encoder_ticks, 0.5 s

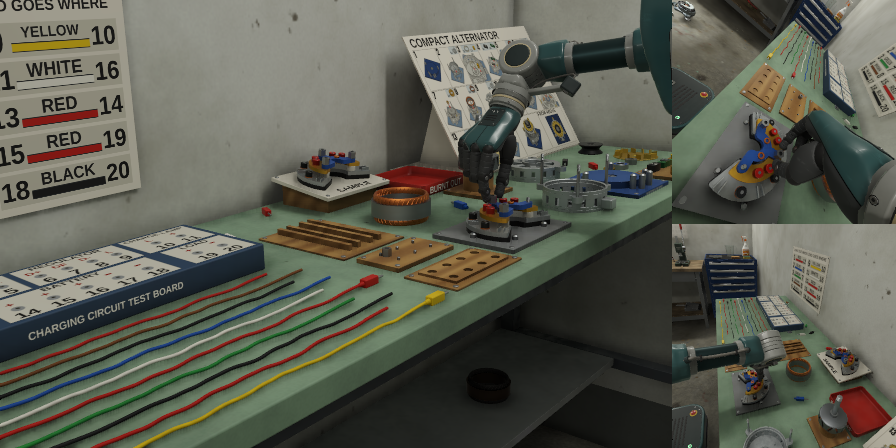R joints 52 62 -60 79 111 -73 -81, 509 -304 58, 0 0 -100, 7 100 0, 9, tips 15 30 124, 15 64 125, 6 43 73, -10 40 65, -21 39 58. Torso joints 765. Base. Camera -178 815 368, 66 -71 -27, -74 -67 -4
2635,2754,1362,2942,3311,1215,1123,9,15,30,124,15,64,125,6,43,73,-10,40,65,-21,39,58,765,0,0,2048

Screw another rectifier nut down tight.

2755,2611,1273,2763,3258,908,704,3,15,34,124,15,60,125,7,43,74,-10,40,66,-21,39,59,765,0,0,2048
